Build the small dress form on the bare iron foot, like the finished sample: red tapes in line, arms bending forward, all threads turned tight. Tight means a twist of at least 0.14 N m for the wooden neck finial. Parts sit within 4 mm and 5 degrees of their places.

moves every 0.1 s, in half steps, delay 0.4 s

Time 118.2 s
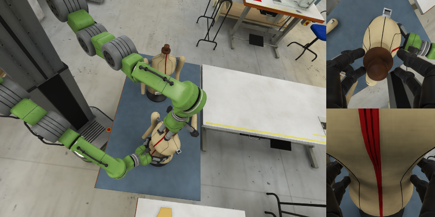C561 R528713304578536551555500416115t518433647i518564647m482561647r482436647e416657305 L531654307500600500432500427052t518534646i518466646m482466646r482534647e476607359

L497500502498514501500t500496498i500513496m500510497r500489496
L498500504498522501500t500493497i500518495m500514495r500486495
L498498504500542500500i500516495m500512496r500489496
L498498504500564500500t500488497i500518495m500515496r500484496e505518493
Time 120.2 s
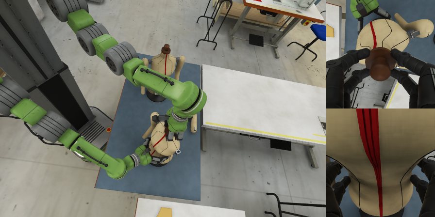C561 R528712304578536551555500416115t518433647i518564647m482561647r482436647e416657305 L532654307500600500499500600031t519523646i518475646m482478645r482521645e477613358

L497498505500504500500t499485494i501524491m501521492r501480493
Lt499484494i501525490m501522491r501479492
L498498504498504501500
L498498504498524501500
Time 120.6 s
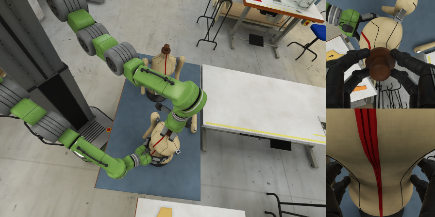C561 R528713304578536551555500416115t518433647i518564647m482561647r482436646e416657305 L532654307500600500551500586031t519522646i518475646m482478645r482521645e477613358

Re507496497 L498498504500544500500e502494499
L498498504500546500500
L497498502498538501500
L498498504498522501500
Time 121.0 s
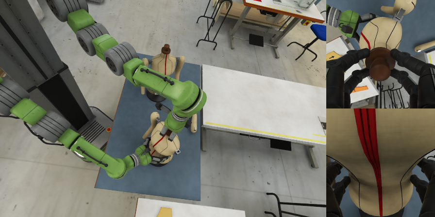C561 R528713304578536551554500416115t518433647i518564647m482561647r482436646e416657305 L532654307500600500555500584031t519522646i518475646m482478645r482521645e477613358

hold
hold
L498498504500498500500
L498498504500492500500t499488496i501519494m501516495r501484495
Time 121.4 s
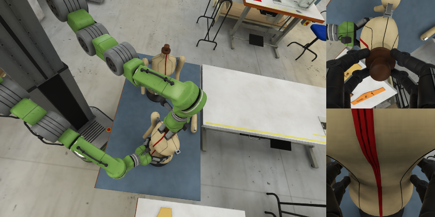C561 R528713304578536550554500416115t518433647i518564647m482561647r482436646e416657305 L532654307500600500577500564030t520522645i518476646m482479645r482521645e477613358

L497496502t500496499i500506499m500506499r500494499
L498496504t500501500i500499500m500499500r500501500
L498496504t500501500i500499500r500501500
L499492506t500502500i500499500m500498500r500502500
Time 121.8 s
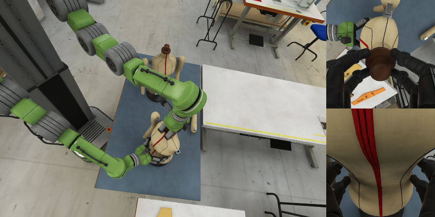C561 R528713304579536550554500416115t518433647i518564647m482561647r482436646e416657305 L532654307500600500576500565030t520522645i518476645m482479645r482521645e477613358

R499502508500506500500 L499482506t500502500i500498500m500498500r500501500
R499502511500516500500 L498468504t499505500i500494500m500494500r500506500
R496502514500524500500 L497454505t499508500i500492500m500491500r500510500
R497502515502530499500 L497448505i500494500r500509500
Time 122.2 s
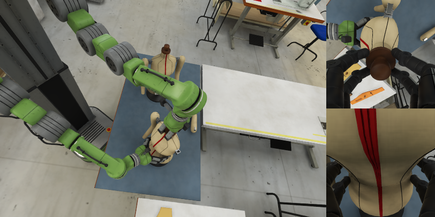C561 R528713304578536551554500416115t518433647i518564647m482561647r482436646e416657305 L532654307500600500575500566035t520525646i518474646m482477646r482524646e477613358

R497502515502536499500 L499452506t499504500
R497502515500538500500 L499464506
R500502516500536500500 L499480506m500498501
R498502514500536497500
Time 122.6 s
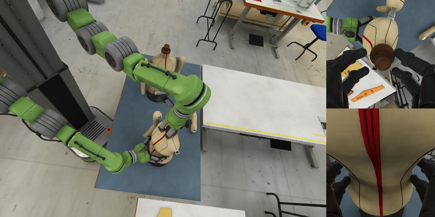C561 R527713305584537540543500410115t518433647i518564647m482561647r482436646e410662310 L532646307500600500575500566047t519531646i518468646m482470646r482531646e478607358

R500502513500536497500m500490502
R502502512500536500500
R502502512500530500500
R502500509500520497500t500503501i500495501m500493501r500508502 Lt500501501
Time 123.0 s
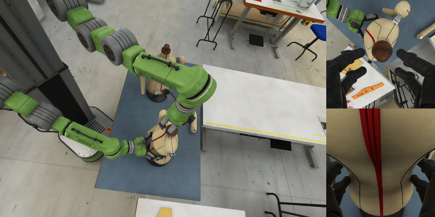C561 R527713306591537516518500402115t518434647i518565647m482562647r482437647e400668319 L532640307500600500575500566051t519533646i518466646m482466646r482534646e478600358

R502498506500512497500t500501500i500498500m500497500r500503500
Rt500499500i500501500m500501500r500499500
Rt500498500i500501500m500501500r500498500
Rt500498500i500502501m500502501r500498501
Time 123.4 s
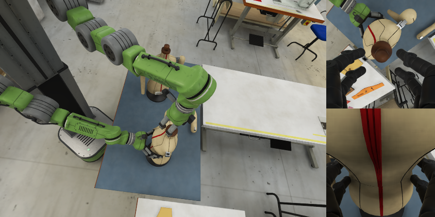C561 R527713307593537495495500400115t518434647i518565647m482562647r482437647e397665325 L532640307500600500575500566051t519533646i518466646m482466647r482534646e478600358

R500498503500500500500t500497500i500502501m500502501r500498501
Rt500495499i500505500m500507500r500494500
R498496501t500495500i500505500m500510500r500492500
Ri500505500m500510500
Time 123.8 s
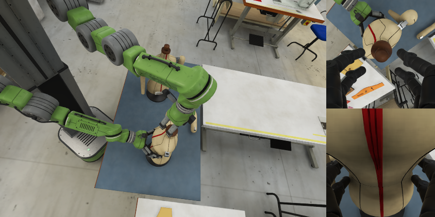C561 R527713307593536492491500400119t518432647i518567646m482564646r482434646e398662326 L532640307500600500575500566052t519534647i518466646m482466647r482534646e478600358

Rm500504500r500497500
Rm500499500
Rm500497500 L493498501
R496496501 L493500501
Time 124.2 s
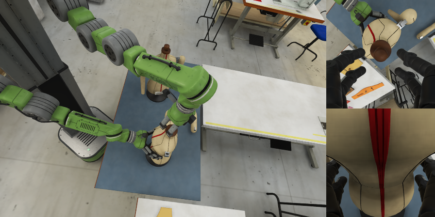C561 R528713308593536492491500400126t518427647i518573647m482573647r482427646e398661326 L532640307500600500575500566052t519534647i518466646m482466647r482534646e478600358

L493500501
L494500502
hold
R498498501
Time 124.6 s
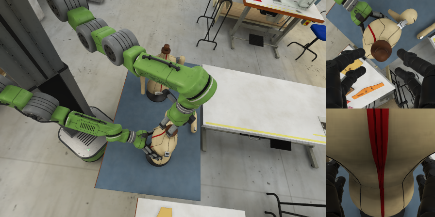C561 R527712308593536492491500400126t518426647i518574647m482574647r482426646e398661326 L532640307500600500575500566052t519534647i518466646m482466647r482534646e478600358

R491496502 L499496506498498501500t500503500i500497501m500497500r500503501
R474488503 L509490511497494500500
R453480505 L519482521497490500500m500498500
R434474507 L528478529496484501500r500501500
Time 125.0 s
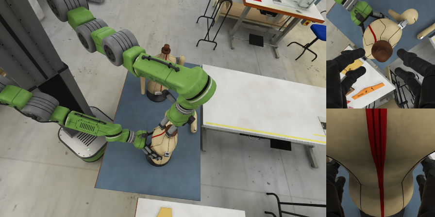C561 R527712307593536492491500400126t518426647i518574647m482574647r482426646e398661326 L532640307500600500575500566052t519534647i518466646m482466647r482534646e478600358

R423472506 L535478534494480502500
R421478497504502502500 L537484534493478503500
R428496481511506504500 L539490536491476502500
R447522456520510509500 L536500535493474501500
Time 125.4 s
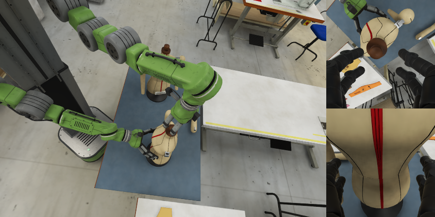C561 R520710308593537492491500400126t518426647i518574647m482574647r482426646e392660327 L536638309499600498571502571057t519537647i518464647m482463647r482537647e479598359

R463536438527512512500 L533510532494474499500
R469532433530514512500 L529516530496474501500
R472518433532514511500 L524522530496474501500
R479500435532512508500 L519528531494476499500
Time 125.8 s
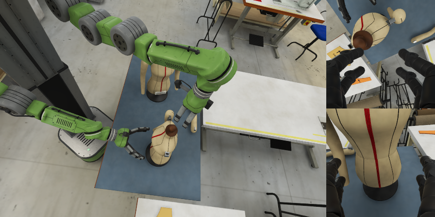C561 R504708305591540491488506401126t518426647i518574647m482574647r482426646e376658329 L544635316497600493557508582057t519537647i518464647m482463647r482537647e485593364

R484482438533510507500 L515534532494476499500e509546518
R489464442534510504500 L511540532497474500500e507552518
R498450446532510502500 L509546531497474500500
R505434452534506501500e527476466 L508550529497474500500e502526509
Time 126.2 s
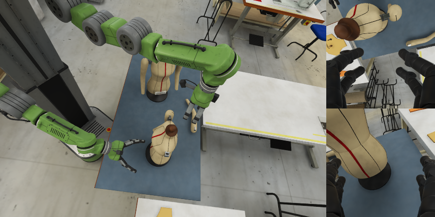C561 R498714290587549493477528407126t518426647i518574647m482574647r482426646e376658327 L552639322498599489540511591057t519537647i518464647m482463647r482537647e488596369

R510422461534504501500 L509554531497474500500
R513418474534504501500 L508556532498474497500
R515416490536502500500 L506558533498474497500
R517416502536500500500 L506560533498474497500
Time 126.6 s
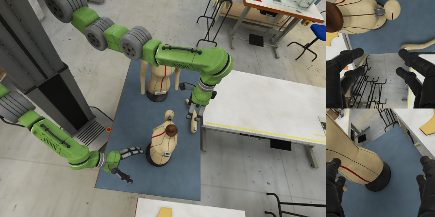C561 R497705278586551500471550418126t518426647i518574647m482574647r482426646e380654321 L555649329501599486521514597057t519537647i518464647m482463647r482537647e489607373

R517422512534500501500 L506562533498476497500
R519430521534498501500 L505556532498478497500
R519438523530496499500 L502548529500480497500
R512452521523496500500 L502538522500484497500
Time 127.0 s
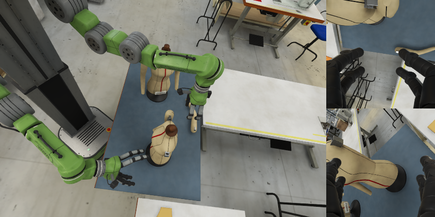C561 R500687274586549512469570436126t518426647i518574647m482574647r482426646e385647314 L558662336506599484501516599057t519537647i518464647m482463647r482537647e487617379

R505470516516498500500 L501524514499490498500
R502484509508498501500 L498510507
hold
L496498501
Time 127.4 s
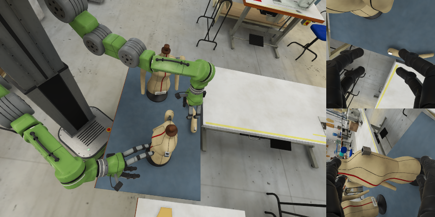C561 R505672278586545525470583454126t518426647i518574647m482574647r482426646e389640311 L560674342510598485486517598057t519537647i518464647m482463647r482537647e485628383

hold
hold
Re502548499 Le506528495
R498500501 L498496501
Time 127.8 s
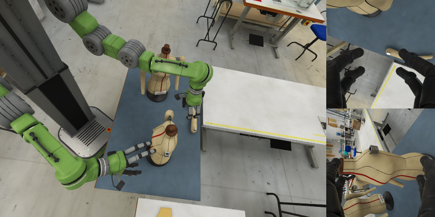C561 R505670280585544528469586458126t518426647i518574647m482574647r482426646e391638310 L560677343511598485483517597057t519537647i518464647m482463647r482537647e484631384

L500498500
hold
hold
hold
B502500500
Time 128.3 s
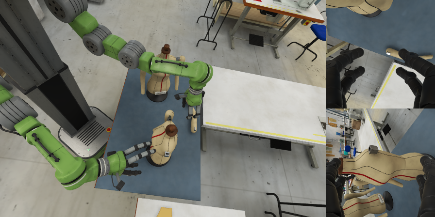C561 R505670280585544528469586458126t518426647i518574647m482574647r482426646e391644310 L560676343511598484483517597057t519537647i518464647m482463647r482537647e484632384

Le503514498 B508500500
B518500499
B528501499
Le500510497 B536501499
Re500498500 Le502514499 B541501499
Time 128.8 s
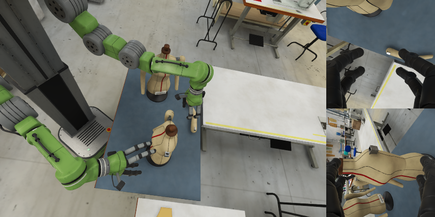C561 R506670280585544528470586458126t518426647i518574647m482574647r482426646e392644309 L561676343511598484483517597057t519537647i518464647m482463647r482537647e486632383

B543501499
L496496501 B541502500
B537502500
B530501499
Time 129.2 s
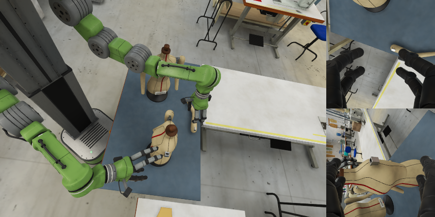C561 R514669273585544528470586458126t518426647i518574647m482574647r482426646e400644303 L569676336511598484483517597057t519537647i518464647m482463647r482537647e495633377

B521500499
B510500500
hold
hold
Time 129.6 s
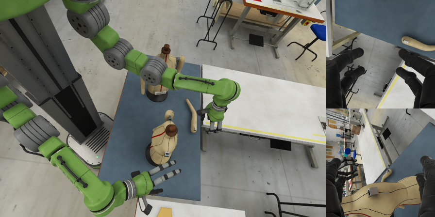C561 R531671262585544528469586459126t518426647i518574647m482574647r482426646e415644293 L586677325510598485483517597057t519537647i518464647m482463647r482537647e509634366

hold
hold
hold
hold
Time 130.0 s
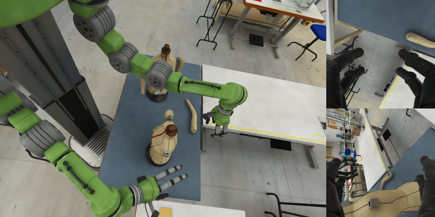C561 R535670259585544528469586459126t518426647i518574647m482574647r482426646e419644290 L590677322510598485483517597057t519537647i518464647m482463647r482537647e514635363

hold
hold
hold
L494498505
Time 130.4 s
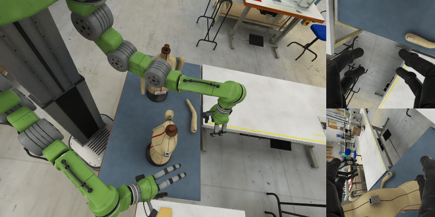C561 R534670259585544528469586458126t518426647i518574647m482574647r482426646e419644290 L589676322511598484483517597057t519537647i518464647m482463647r482537647e514634363

L498516514499492498500
L503538526498484497500
L501558540496476495500
L500570551494470492500
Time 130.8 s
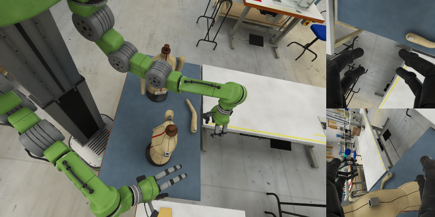C561 R534670259585544528469586458126t518426647i518574647m482574647r482426646e419644290 L589677322511598484483517597057t519537647i518464647m482463647r482537647e514634363

L495574558494468492500
L492572560494466492500
L492570557494464492500
L491570556494464492500
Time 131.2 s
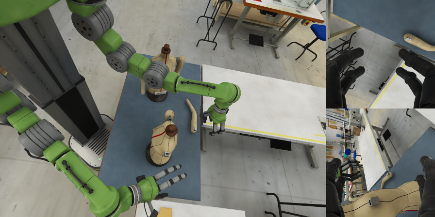C561 R534670259585544528469586459126t518426647i518574647m482574647r482426646e419644290 L590684327514598484473519594057t519537647i518464647m482463647r482537647e511641366

L491566556494466492500
L491564553493466495500
L491562553493464495500
L492560550493464495500
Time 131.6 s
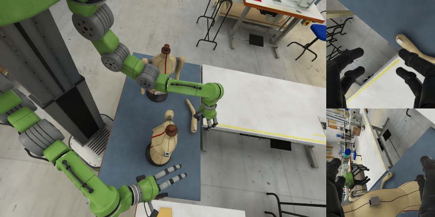C561 R534670259585544528469586458126t518426647i518574647m482574647r482426646e419644290 L590701340524596484451526583057t519537647i518464647m482463647r482537647e503656374

L490560549493464495500
L493558546493466495500
L495558545493466495500
L498560542493464495500
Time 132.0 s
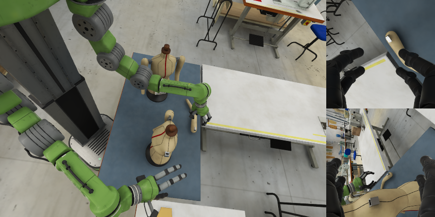C561 R534670259585544528469586458126t518426647i518574647m482574647r482426646e419644290 L589715352532594487432532566057t519537647i518464647m482463647r482537647e495665380

L501560540495464497500
L503554536495468497500
L504544527495474497500
L503532520498480497500
